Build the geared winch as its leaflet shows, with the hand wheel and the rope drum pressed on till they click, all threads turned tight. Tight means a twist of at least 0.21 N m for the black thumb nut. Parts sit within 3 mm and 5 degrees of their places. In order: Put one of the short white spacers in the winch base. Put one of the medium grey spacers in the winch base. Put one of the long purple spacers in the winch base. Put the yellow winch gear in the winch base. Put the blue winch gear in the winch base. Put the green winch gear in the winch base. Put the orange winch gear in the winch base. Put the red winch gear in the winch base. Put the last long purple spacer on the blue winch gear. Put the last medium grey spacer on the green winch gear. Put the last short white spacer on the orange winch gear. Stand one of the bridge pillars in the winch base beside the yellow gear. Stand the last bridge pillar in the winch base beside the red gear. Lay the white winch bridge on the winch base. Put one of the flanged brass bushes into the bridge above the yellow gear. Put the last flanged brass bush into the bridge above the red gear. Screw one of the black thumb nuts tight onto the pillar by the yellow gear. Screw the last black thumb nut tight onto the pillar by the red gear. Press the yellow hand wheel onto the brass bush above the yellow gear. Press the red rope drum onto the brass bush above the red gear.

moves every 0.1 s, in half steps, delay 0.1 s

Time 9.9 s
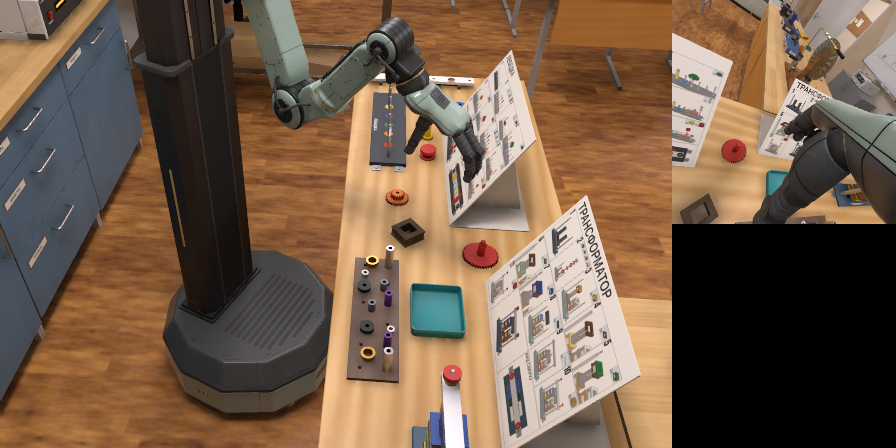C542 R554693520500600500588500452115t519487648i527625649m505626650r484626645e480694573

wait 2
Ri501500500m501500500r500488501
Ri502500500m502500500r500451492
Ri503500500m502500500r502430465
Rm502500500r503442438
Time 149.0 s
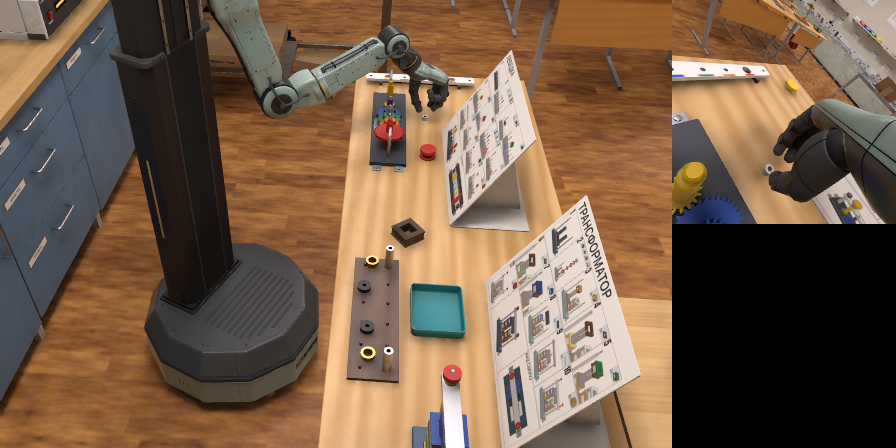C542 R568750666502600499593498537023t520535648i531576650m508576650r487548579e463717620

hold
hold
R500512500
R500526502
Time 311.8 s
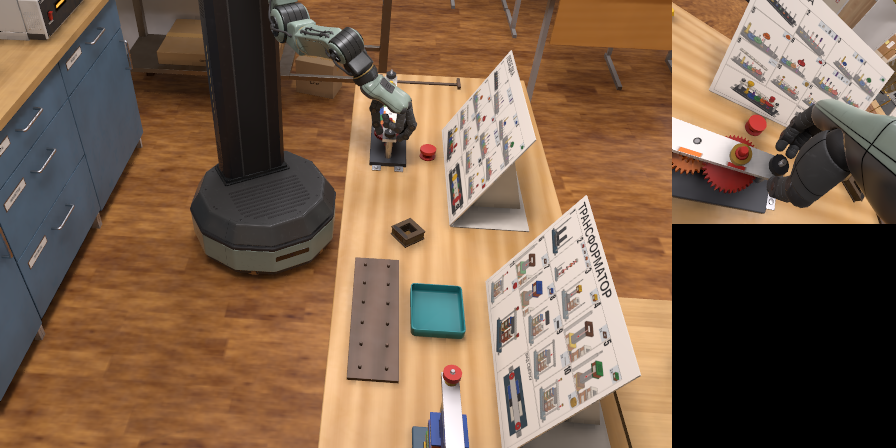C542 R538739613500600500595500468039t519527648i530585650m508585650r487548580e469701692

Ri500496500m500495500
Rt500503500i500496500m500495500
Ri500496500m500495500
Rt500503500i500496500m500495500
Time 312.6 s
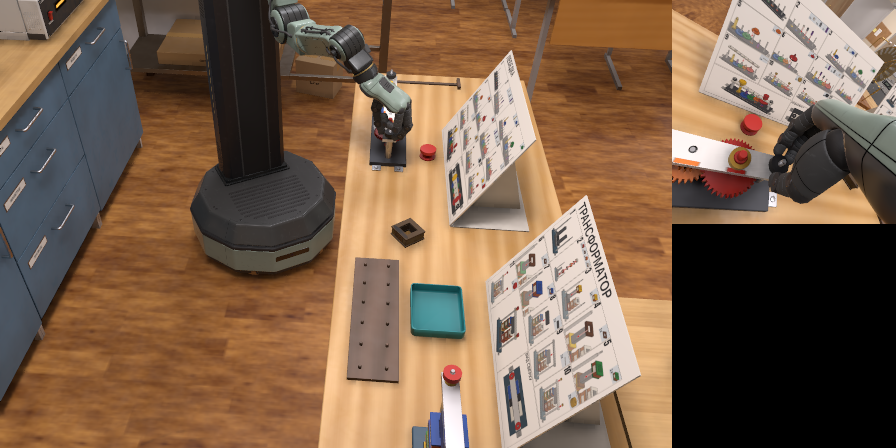C542 R538738613500600500588500452023t519532648i531575650m508574650r487548580e468703696

Rt504529491i498488496m499487494r500500496
Rt503522494i498491497m499490496r500500496
R500498500499502501500t504526491i498489496m500489495r500500496
R501498499499524501500t504529489i498487495m499487494r500500497
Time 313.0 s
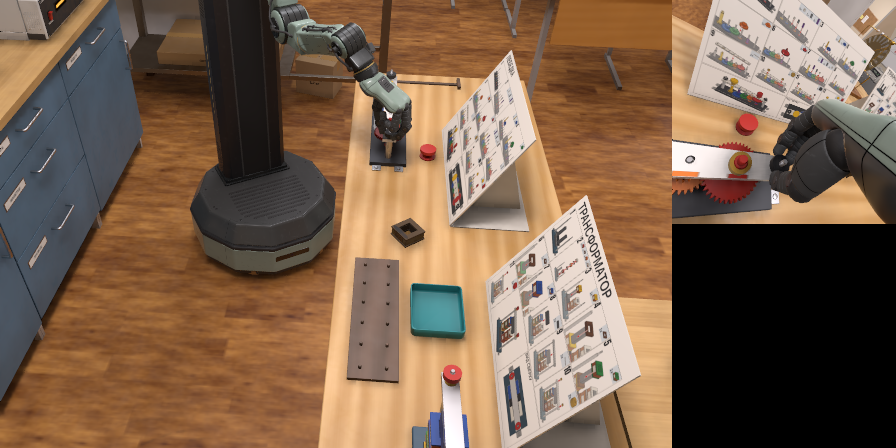C542 R538738613500600500586500449019t519535648i531575649m508573649r487548576e468704697

R501500499500552500500t504530489i498486495r500500497
R501498499499566499500r500501497
R500498497499568499500t509530489m500486493r500501497
R500498497499570501500
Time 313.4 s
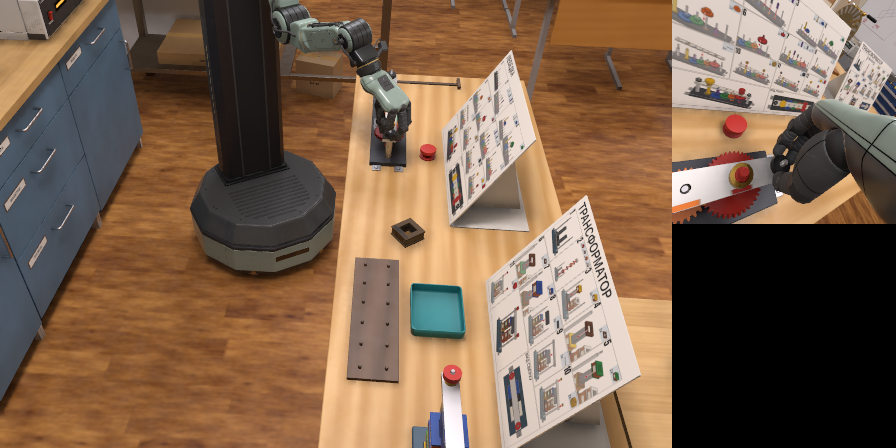C542 R538738614501600500561500421018t512536647i531572649m507574650r487549571e470707703

R500498497499568501500t515530489m499484492r500501497
R501498499499554501500
R503498500499536501500t518530490m500487495r500501498
R503498500500526500500t520529490i496488496m500488495r500502499
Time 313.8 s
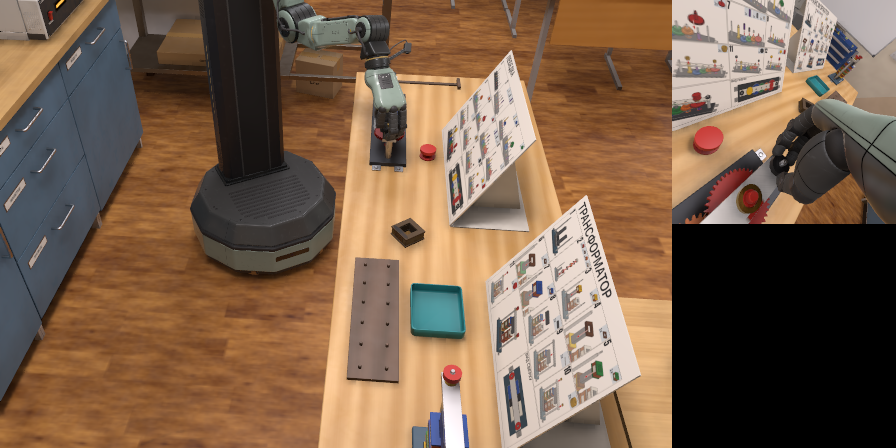C542 R537739613500600500525500403015t509538646i532572649m507571648r487550568e474706705

R501498499500524500500
R500500500500496500500t522529489i496487495
hold
Rt522530488
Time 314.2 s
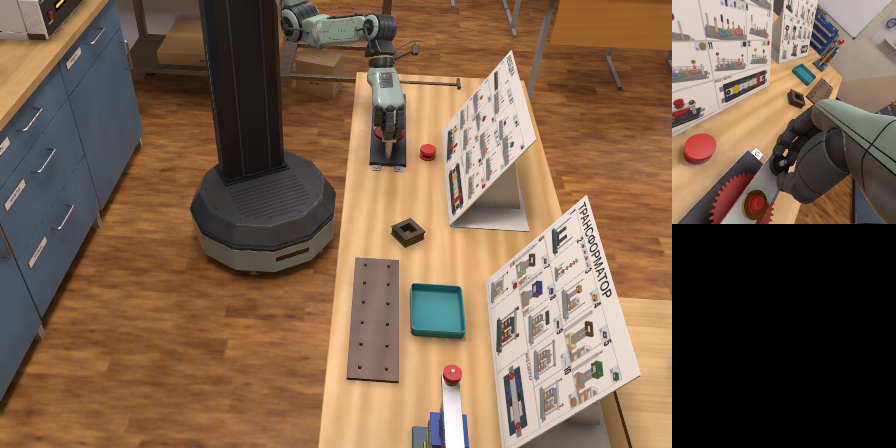C542 R537739613501600499518499402015t511538647i531573649m507571648r487552567e474706706

hold
Rt522530488i496485494
R503500500501504501500
R504500499501514501500t523530488i496484494
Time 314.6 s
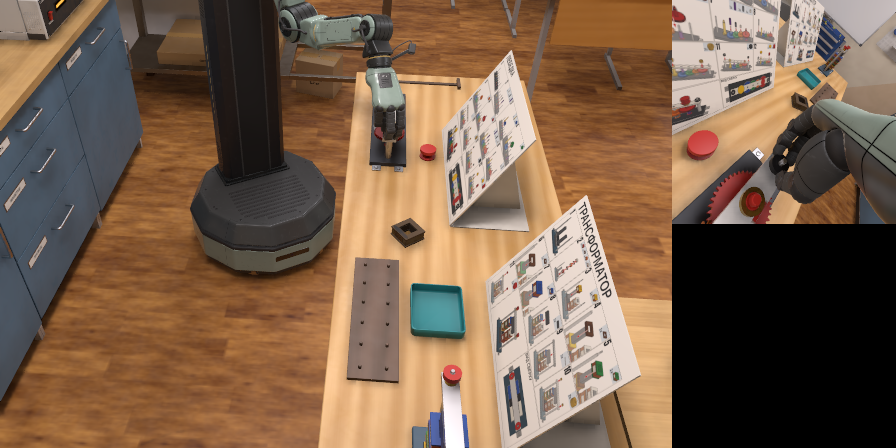C542 R537739613501600499518499402015t511538647i531574649m507571649r487552567e474706706

R504500499503524503500
R507500499501526501500t524531488
R507500499500524500500
R504498499500516500500
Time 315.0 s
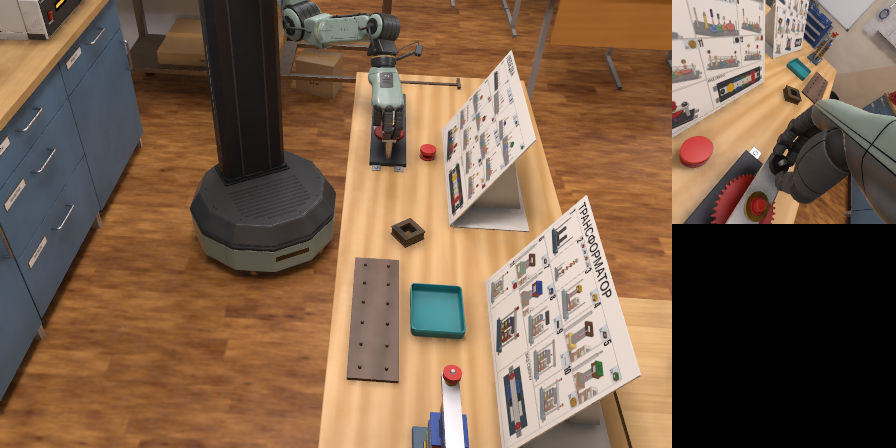C542 R537739613500600500504500400016t511537647i531573649m507570648r487552567e477705705

hold
hold
R506498497501504501500t514523493i497488496m500492497
Rt506507499i499497499m500498499
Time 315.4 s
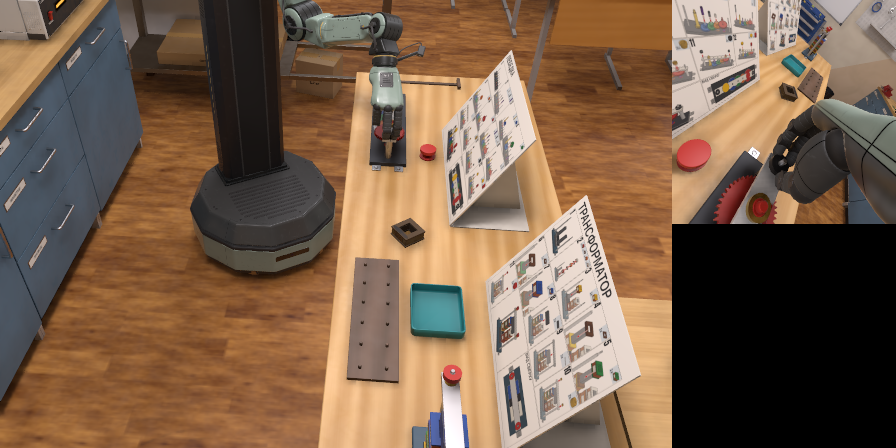C542 R537738613500600500500500400016t511537647i531574649m507570648r487552567e477705705

Rt501500500i500501500m500501500
Rt502500500
R504498501t502500500i500502500m500501500
R504498501t503500500m500501500
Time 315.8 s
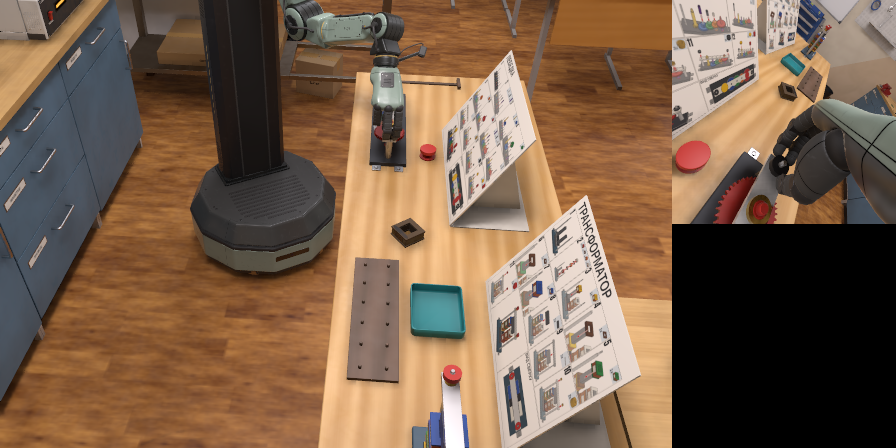C542 R537738613499600500499500400020t509535647i531575649m507572649r487552567e478704705

Rt503498500i500504500m500503500
Rt506494500i500508500m500510500r500498504
Rt509490501i500511501m501515500r500499506
Rt509492501i500507501m501511501r500499506
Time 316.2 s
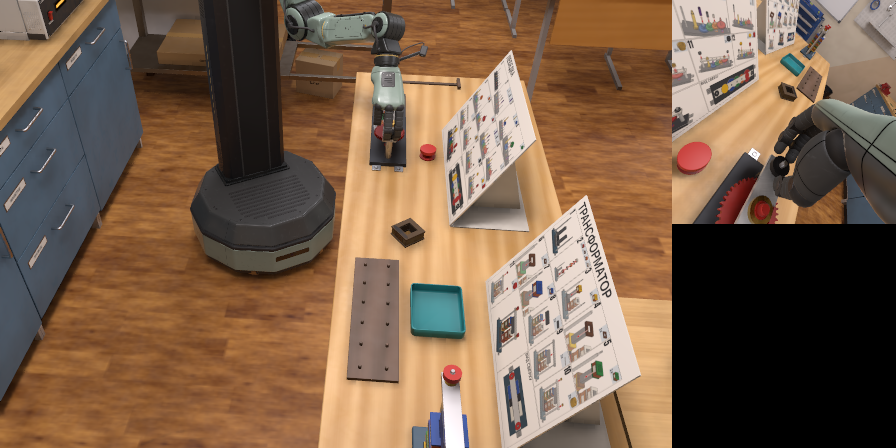C542 R538738613500600500498500400031t513530647i531581649m507579649r487551570e478704705

Rt504497501m501504501r500499507
R499494501t501501501
R504466507500496500500r500498505
R513436516500492500500t500499500i499502500m500502500
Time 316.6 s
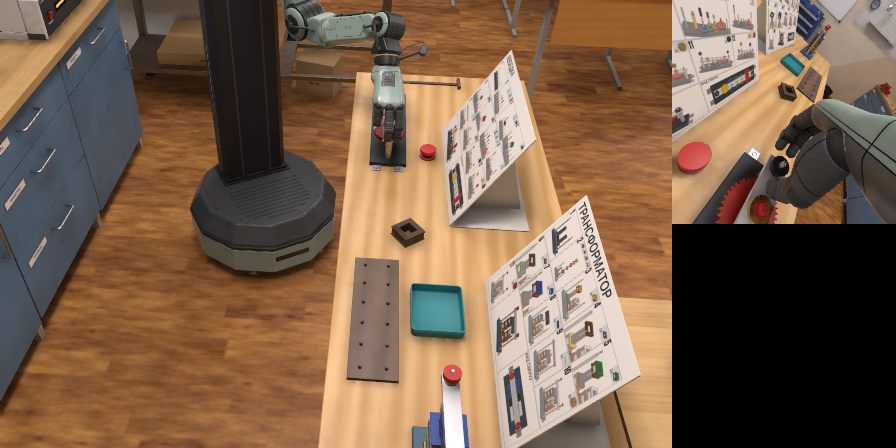C542 R538735614500600500499500400042t519525649i531586650m508586650r487549578e479704704

R532436538500486500500t500495500i499505500m500505500
R553452563500478500500t500492500i500508500m500509500
R564472577501474501500t500492500i500508500m500508500
R570486580501472501500
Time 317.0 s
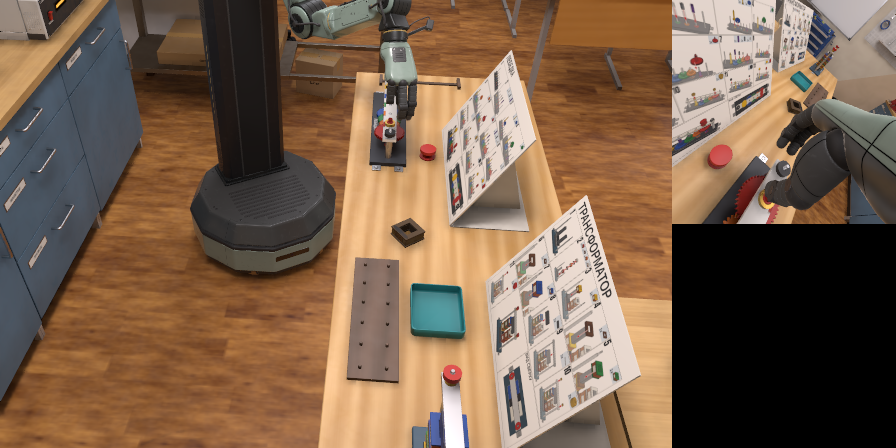C542 R549724626500600500514500401057t519518649i531594650m508595650r487548580e483704708

R572496581500472500500
R570500580501474499500
R572504578501474499500
R574504578501472499500
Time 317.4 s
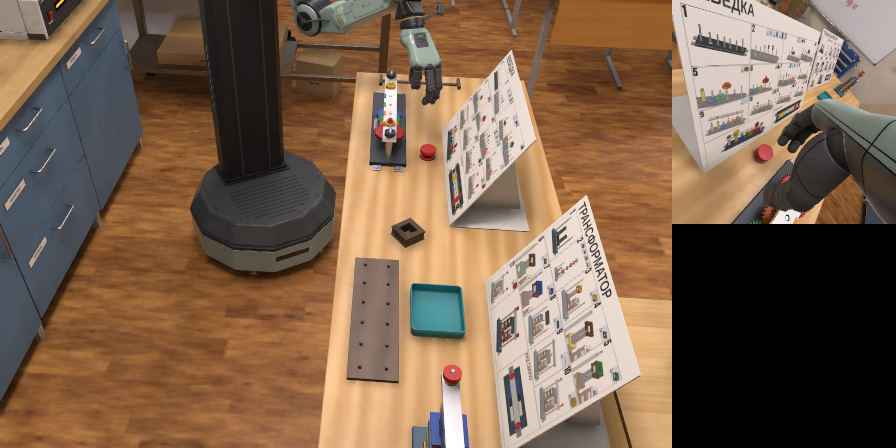C542 R562723641499600499532500405061t519516649i530596650m508597650r487548580e485704713

R576506577503472500500
R576506574501474499500
R577504573501474499500
R579504574500472500500
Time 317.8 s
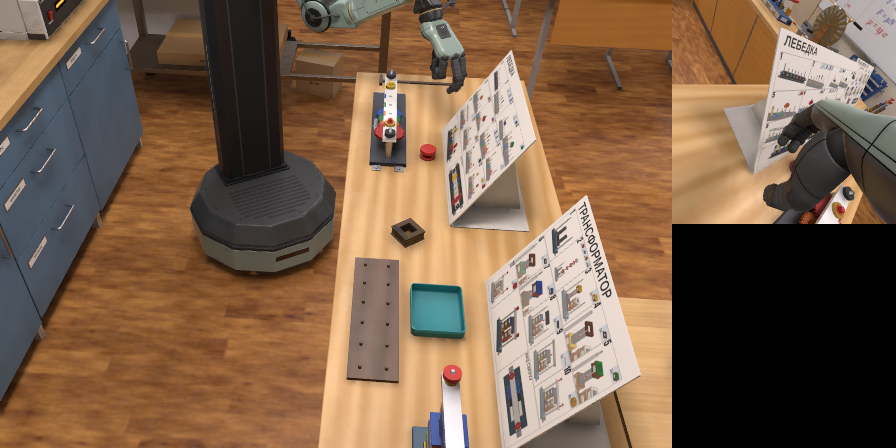C542 R579725659499600500551500414061t519516649i530596650m508597650r487548580e491704719

R580504573500472500500
R580506570501474499500
R582506566500474497500
R583504567500474497500
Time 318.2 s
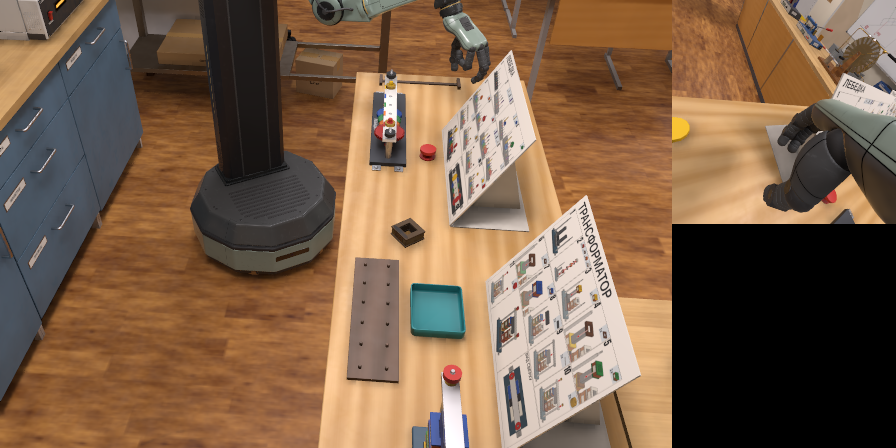C542 R599726676499600499570500428061t519516649i530596650m508597650r487548580e500699724

R584508566501472499500
R583514564501472499500
R582524560500474497500
R579536557501474496500
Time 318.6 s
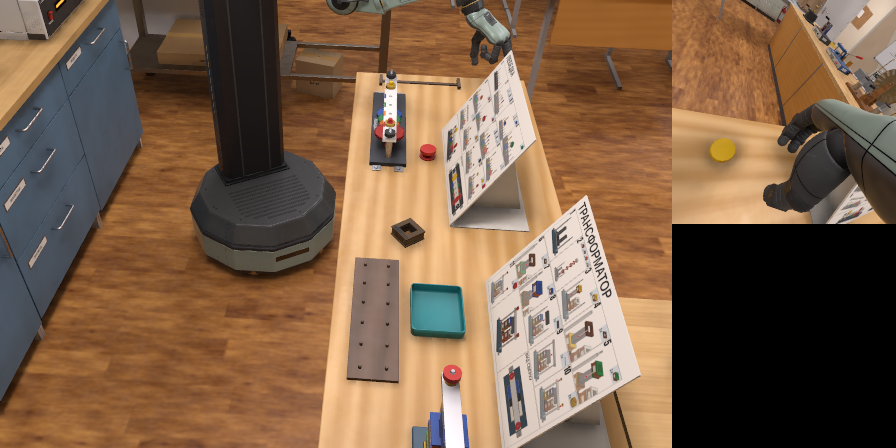C542 R616729689498600500582501442062t519516649i530596650m508597650r487548580e508693726

R566552547501476496500
R555562539500480497500
R535566524500486497500
R518562513500490497500
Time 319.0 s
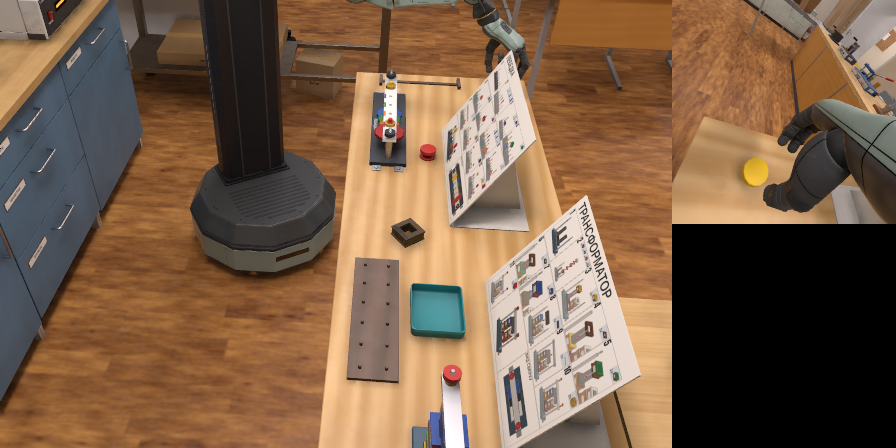C542 R630742700499600500591501458062t519516649i530596650m508597650r487548580e518683728

R506542503
R500514497
hold
hold
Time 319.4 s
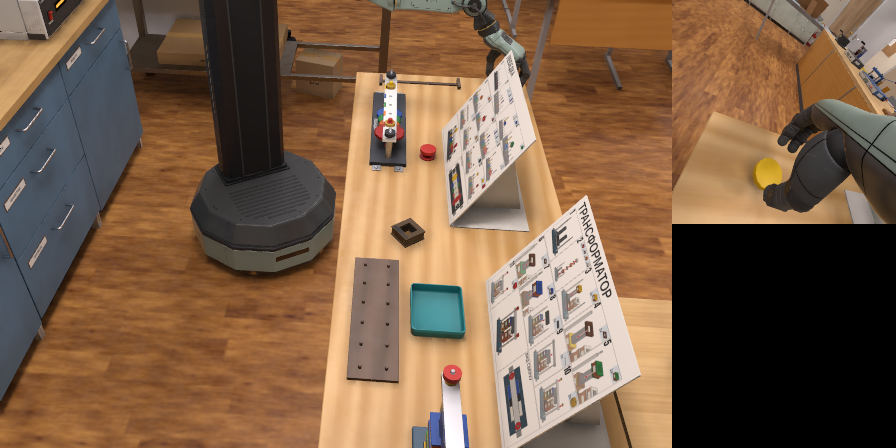C542 R631748700500600500592500460062t519516649i530596650m508597650r487548580e518683728

hold
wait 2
R501498499
hold
hold
